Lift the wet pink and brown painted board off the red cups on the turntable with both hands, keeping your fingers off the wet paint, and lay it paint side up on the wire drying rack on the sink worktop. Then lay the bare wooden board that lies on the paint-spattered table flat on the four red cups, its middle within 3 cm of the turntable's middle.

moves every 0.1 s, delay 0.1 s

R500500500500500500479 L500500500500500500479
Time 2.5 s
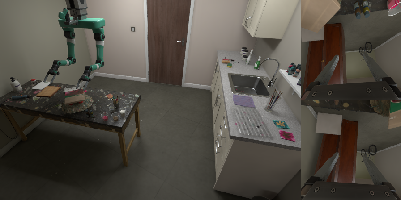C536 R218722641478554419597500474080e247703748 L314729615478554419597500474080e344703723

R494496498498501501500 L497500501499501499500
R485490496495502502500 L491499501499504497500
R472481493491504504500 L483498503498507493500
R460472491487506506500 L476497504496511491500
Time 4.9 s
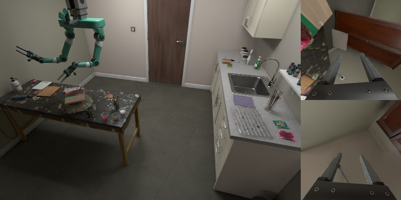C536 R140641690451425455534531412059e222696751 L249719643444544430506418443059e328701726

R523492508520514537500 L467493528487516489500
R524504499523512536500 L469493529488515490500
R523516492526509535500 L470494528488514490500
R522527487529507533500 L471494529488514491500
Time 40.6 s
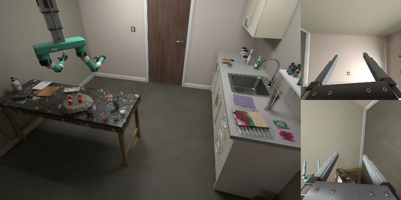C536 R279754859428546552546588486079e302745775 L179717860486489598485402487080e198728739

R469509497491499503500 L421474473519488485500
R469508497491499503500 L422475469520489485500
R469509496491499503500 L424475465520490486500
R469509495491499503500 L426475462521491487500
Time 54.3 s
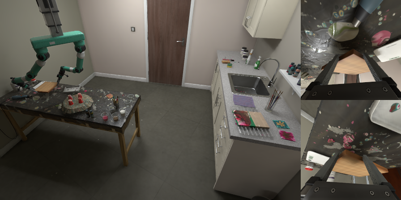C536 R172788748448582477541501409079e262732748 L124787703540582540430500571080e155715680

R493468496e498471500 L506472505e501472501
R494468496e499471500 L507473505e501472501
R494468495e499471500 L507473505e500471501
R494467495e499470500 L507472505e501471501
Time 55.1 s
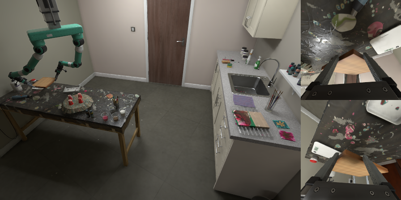C536 R172770748448582477541501409079e262713748 L124768703540582540430500571080e154696680

L507495505
hold
hold
L506500505
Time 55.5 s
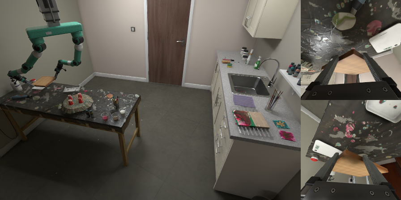C536 R172767748448582477541501409079e262709748 L124765703540582540430499571080e154691680

hold
hold
hold
B498499503
B495496512
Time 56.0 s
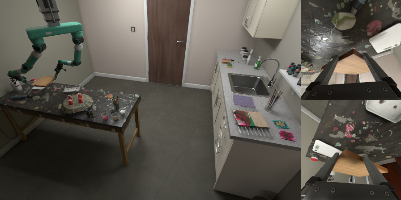C536 R172767748448582477541501409079e262709748 L124765703540582540430499571080e154691680

R494496495 B489493526
B484489540
B478485553
B474481563
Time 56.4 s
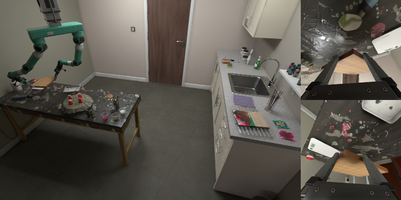C536 R174767741450582474547501412079e264709747 L129765694537582543425499567080e160691672

B471478571
B469477577
B468476581
B468476581
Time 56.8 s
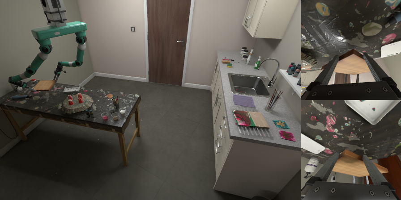C536 R183767723455582465563501422079e270709746 L148765668529582549414499551080e183691653

B469476579
B470478574
B473481566
B477484556
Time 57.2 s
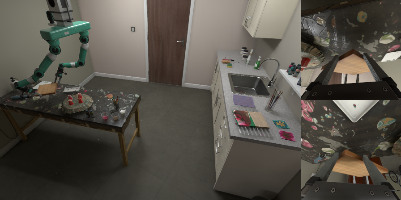C536 R198767705464582456578501438079e278709747 L176765643517582554405499531080e213691636

B482487545
B487491532
B493495518
B497499509
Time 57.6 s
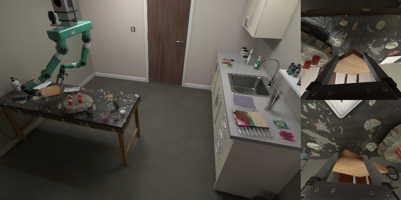C536 R209767695471582452586501449079e282709748 L196765631510582556402499517080e233691629

B495503512
B490506524
B483509539
B477512552
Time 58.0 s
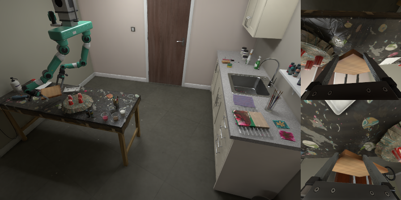C536 R211767691473582450588501453079e283709746 L200765626507582556401499513080e238691625

B472514563
B468515572
B466516578
B465517581
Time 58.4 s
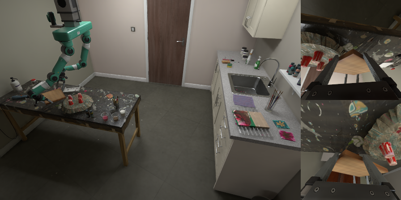C536 R224767669481582446595501468079e285709736 L224765604498582557400499497080e262691610

B465518581
B465517579
B467516575
B470514569
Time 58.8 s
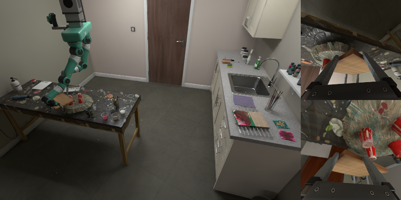C536 R247767644494582444600501490079e292709723 L262765581485582555403499474080e297691595

B474512560
B479510548
B485508535
B491505521
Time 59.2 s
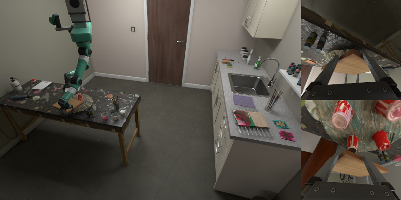C536 R268767630504582443600501508079e298709715 L295765570476582551409499458080e326691590

hold
hold
R501496493
hold
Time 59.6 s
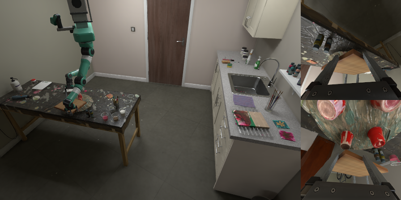C536 R273767627506582444599501511079e300709714 L301765568474582550411499454080e332691589

hold
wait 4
R498496495 L494500511
R494496499 L489500514
R487496503497499499500 L483500519
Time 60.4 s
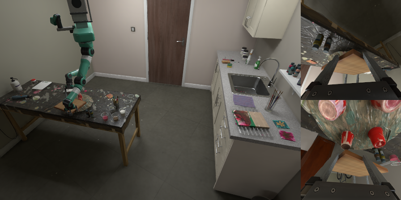C536 R273766627506582443599501511079e300709714 L301765568474582550411499455080e332691590

R483496507 L479500523
R478496512497498499500 L476500529503498501500
R475495517497497500497 L475499535503497501500
R474495523497496500500 L476499542503495501500
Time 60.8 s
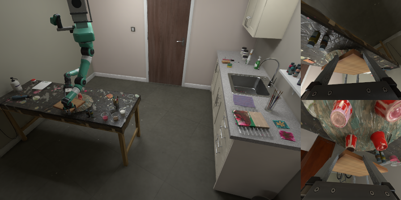C536 R267766631507582443599500512078e298709715 L296765572474582550411499454080e331695594

R474496526497494500500 L479499547503494501500
R477496527497493500500 L485500551503492501500
R480497527498491500500 L491500553504491501497
R484497526498489500500 L497500553504490501500
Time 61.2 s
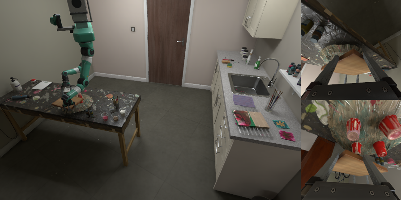C536 R258766641510582443598500518078e295709718 L290765584471583548414499449080e332704607

R488498524498488499500 L502499553504489501500
R491498521497487499500 L505500552503488502500
R494499519497487499500 L509500551503487502500
R496499516497486499500 L511500550503487502500
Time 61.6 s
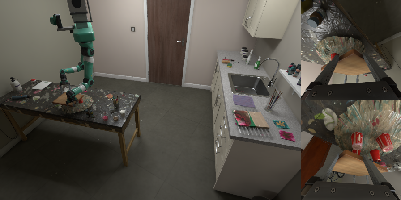C536 R252765651517582445595500530078e290708719 L291765598465583544421500438079e338711624

R499500514498486499500 L513501549504486501500
R500500511498485499500 L514501547504486501500
R502501509498485499500 L514502546503486502500
R503502507498485499500 L514502544503486502500
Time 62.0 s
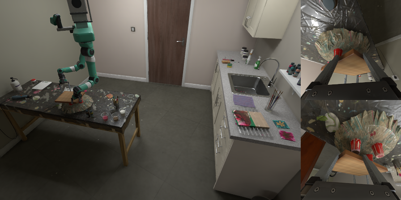C536 R249765658525582449590500544079e284706720 L296765612458583538432500426079e347714642

R505502505498485499500 L513502541503486502500
R506503502498486498500 L511503538503487502500
R507504501498488498500 L510504533503489502500
R509507501498490498500 L507507529503491502500
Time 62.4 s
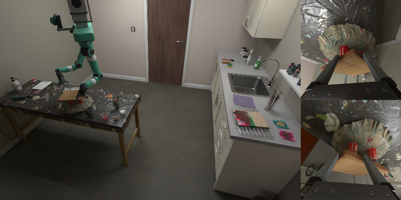C536 R248766661533582454581501559079e279703718 L302766624452582530445499416079e353711660

R511510501498493498500 L505510524503494502500
R511512500 L502512517502497502497
R511514499 L499513512
R510512498 L497511508
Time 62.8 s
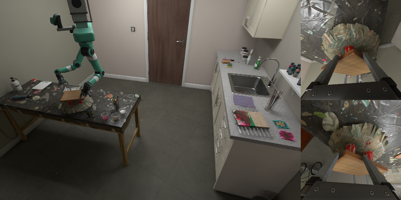C536 R249768663537582457575501566079e276701717 L306769631450582526453500412079e355708670

R509510497 L496509506
R508506496
L494503504
hold
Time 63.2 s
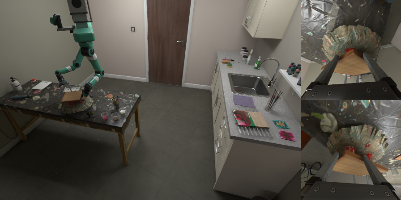C536 R249771663537582457575501566079e275700716 L306771631450582526454500411079e355707671

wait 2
L495501505
hold
R508501496499500497510
hold
R507501497
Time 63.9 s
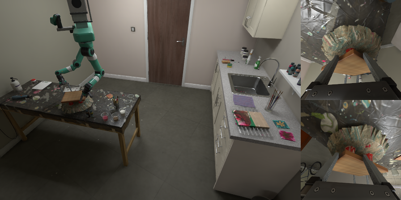C536 R249772663537582457575501566079e275700716 L306772631449582526454500411079e355708670

R506501498 L497501503
R503501500 L500501502
R500501501499500498500 L503501500
R496501504 L507501497
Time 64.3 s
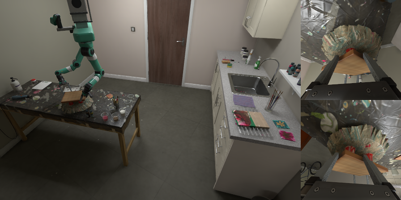C536 R249772663538582457575501566080e275700716 L306772631449582527453500412079e355708670

R489497508 L512498493501500501500
R483492511 L517493489501500501504
R481485511 L518486489
R483481510 L517481490500500500500
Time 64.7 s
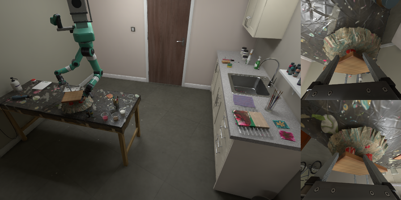C536 R246771665539581456575500566080e272698717 L309771630448581528453500412079e350708670

R487480507 L513481493
R491483505 L509484495
L505490497
hold
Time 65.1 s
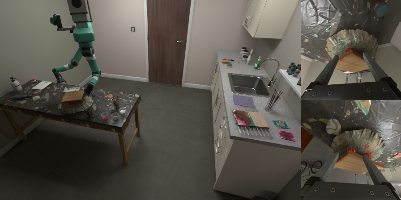C536 R242765668539581456575500566080e270697718 L314765627448581527453500412080e346709669

hold
hold
hold
R500497500 L500497501
R500490500e500491500 L500490501e500491500
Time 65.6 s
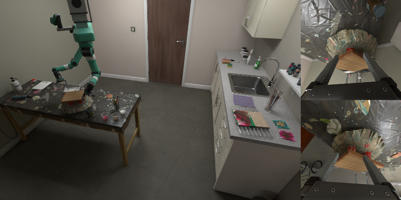C536 R241764668539581456575500566080e269697718 L315764627448581528453500412080e345709668

R500481500e500482500 L500481501e500482500
R500472500e501475501 L500472500e500474500
R500468500e501473501 L500468500e500472500
R500468500e501473501 L500468500e500472500
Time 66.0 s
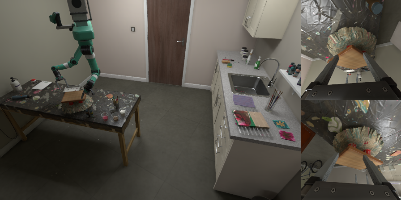C536 R241758668539581456575500566080e270693718 L315758627448581528453500412080e345705669

R500471500e500473500 L500471500e500472500
R500474500e499472500 L500475500e500473499
R500481500e498472499 L500481500e500474499
R500489500
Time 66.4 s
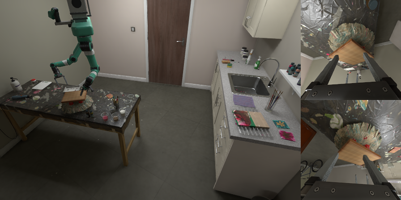C536 R241748668539581456575500566080e270684718 L315748627448581528453500412080e345696669

hold
hold
hold
hold
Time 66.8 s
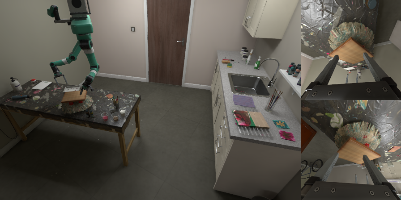C536 R241747668539581456575500566080e269679718 L315747627448581528453500412080e345691668

hold
hold
hold
hold
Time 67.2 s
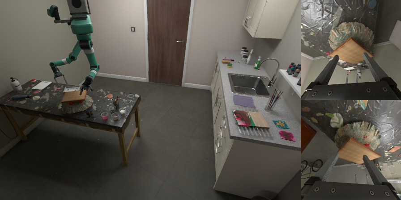C536 R241747668539581456575500566080e269679718 L315747627448581528453500412080e345691669

hold
hold
hold
hold
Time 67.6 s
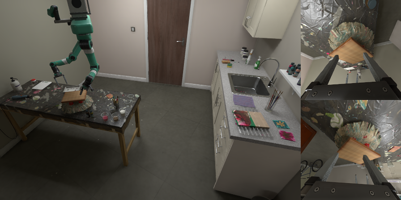C536 R241747668539581456575500566080e269679718 L315746627448581528453500412080e345691669

done
